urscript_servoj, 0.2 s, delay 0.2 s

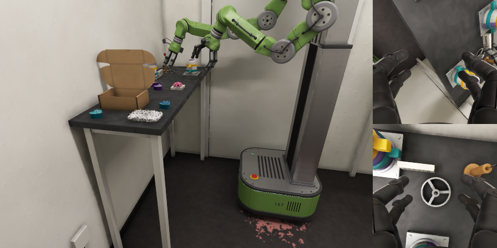R joints -5 27 35 41 154 92 -120, 734 -139 859, 43 6 -90, 13 -99 0, 81, tips 18 -48 147, 18 48 147, -18 48 147, -18 -48 147. L joints -19 -35 64 94 142 114 -48, 481 62 914, 49 -16 -86, 74 -44 51, 85, tips 18 51 147, 18 -51 147, -18 -50 147, -18 50 147. Torso joints 668. Base. Camera 274 1233 1115, 22 -87 -43, -97 -24 -3
servoj([-0.0797, 0.4684, 0.6111, 0.7086, 2.6918, 1.5996, -2.0968]) # right
rq_move(92) # right
set_thumb([0.018, -0.048, 0.147]) # right
set_index([0.018, 0.048, 0.147]) # right
set_middle([-0.018, 0.048, 0.147]) # right
set_ring([-0.018, -0.048, 0.147]) # right
servoj([-0.3302, -0.6025, 1.1255, 1.6481, 2.4786, 1.9963, -0.8344]) # left
rq_move(83) # left
set_thumb([0.018, 0.051, 0.147]) # left
set_index([0.018, -0.051, 0.147]) # left
set_middle([-0.018, -0.050, 0.147]) # left
set_ring([-0.018, 0.050, 0.147]) # left
set_torso([0.668])
set_base([0.000, 0.000, 0.0000])

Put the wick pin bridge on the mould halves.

servoj([-0.0806, 0.5032, 0.5201, 0.6754, 2.7377, 1.4758, -2.0508]) # right
rq_move(91) # right
set_thumb([0.018, -0.049, 0.147]) # right
set_index([0.018, 0.049, 0.147]) # right
set_middle([-0.018, 0.049, 0.147]) # right
set_ring([-0.018, -0.049, 0.147]) # right
servoj([-0.3303, -0.6035, 1.1259, 1.6490, 2.4785, 1.9967, -0.8346]) # left
rq_move(82) # left
set_index([0.018, -0.050, 0.147]) # left
set_ring([-0.018, 0.051, 0.147]) # left
set_base([0.000, 0.000, -0.0002])
